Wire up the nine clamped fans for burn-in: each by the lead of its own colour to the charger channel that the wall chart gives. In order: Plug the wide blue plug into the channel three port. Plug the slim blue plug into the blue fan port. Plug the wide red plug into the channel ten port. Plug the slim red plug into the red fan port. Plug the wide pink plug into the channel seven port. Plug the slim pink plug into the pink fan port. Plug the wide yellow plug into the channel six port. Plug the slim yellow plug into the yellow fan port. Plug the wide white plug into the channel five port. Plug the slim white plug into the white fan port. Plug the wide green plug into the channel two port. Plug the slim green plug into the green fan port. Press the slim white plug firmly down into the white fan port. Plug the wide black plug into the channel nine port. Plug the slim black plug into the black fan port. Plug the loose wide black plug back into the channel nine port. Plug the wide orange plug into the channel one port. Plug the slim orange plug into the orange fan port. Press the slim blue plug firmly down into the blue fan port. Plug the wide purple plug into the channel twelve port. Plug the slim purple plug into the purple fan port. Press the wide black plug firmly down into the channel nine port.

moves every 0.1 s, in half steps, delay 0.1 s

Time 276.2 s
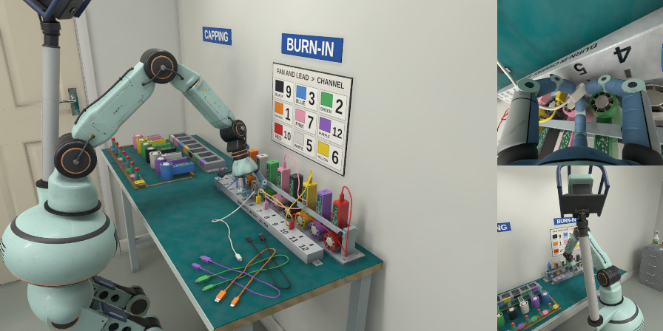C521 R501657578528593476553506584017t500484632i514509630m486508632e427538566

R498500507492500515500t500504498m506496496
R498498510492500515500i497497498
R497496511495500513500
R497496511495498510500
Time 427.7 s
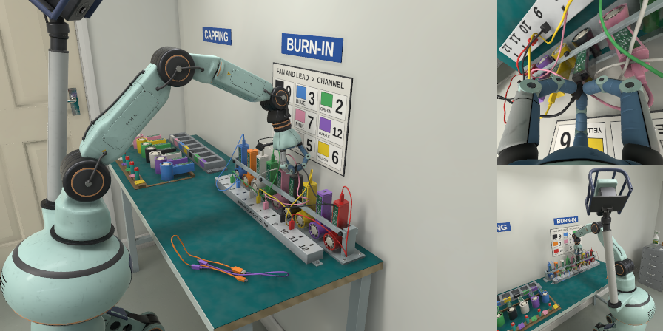C521 R536623557529595489554493584011t500486632i512506630m491508633e446533526

R507496478
R516498482
R523500492
R525502507
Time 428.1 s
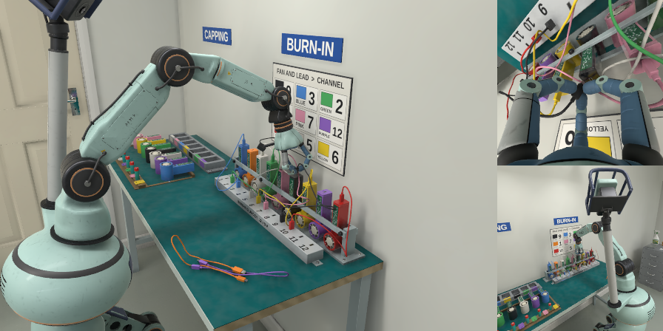C521 R537623554529595489554493584011t500486632i512506630m491508633e446533525

R522502512
R512506510
R504510504
hold
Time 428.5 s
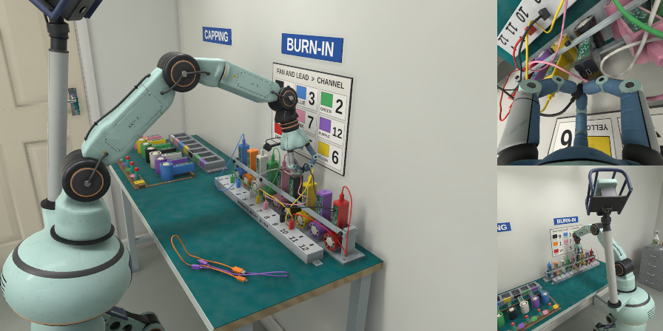C521 R542623556529595489554493584011t500486632i512506630m491508633e450537527

R499504501
Rt500503499i499500500m504495497
Rt500504499
Rt500505498i498499499m505494496
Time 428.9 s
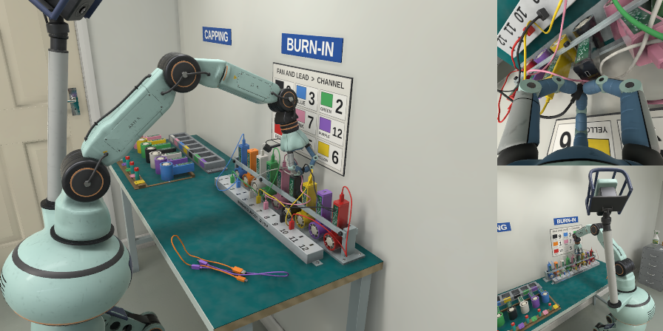C521 R542624556529595489554493584011t500486632i512506630m491508632e450537527

Rt500504498m504495497
Rt500503499i501501501m503496498
Ri501501501m503495498
hold
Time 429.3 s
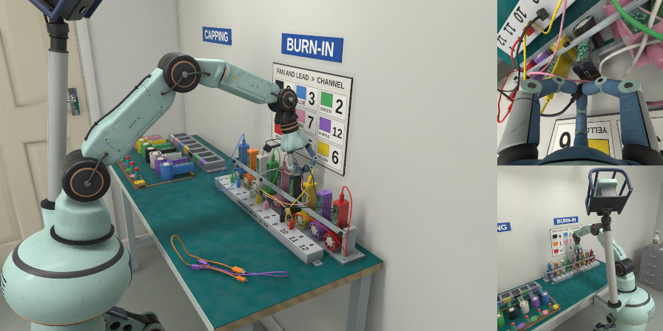C521 R542624556529595489554493584010t500486632i511506630m491508632e450537527

Rt500503498m504495497
Rm503495497
hold
hold
